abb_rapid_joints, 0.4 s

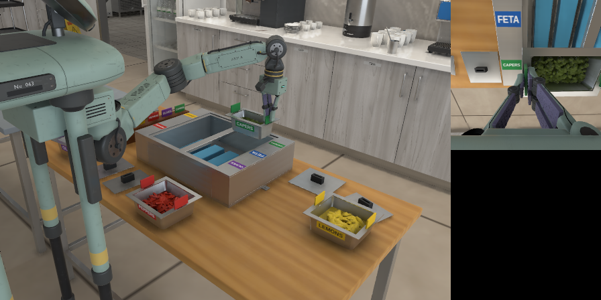R joints -20 106 80 68 -100 -105 -50, 812 -151 218, 1 2 -100, -1 100 2, 5. Torso joints 603. Base. Camera -293 -947 750, 66 60 -44, 68 -73 2
MoveAbsJ [-20.4,105.8,80.0,67.6,-100.3,-105.4,-50.1], vmax, fine, tool0;
g_MoveTo 4.7;
Set_torso [602.6];
Set_base [0.0,0.0,0.0];

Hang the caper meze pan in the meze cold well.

MoveAbsJ [-21.0,104.5,80.5,69.3,-99.3,-104.7,-50.8], vmax, fine, tool0;
g_MoveTo 0.0;
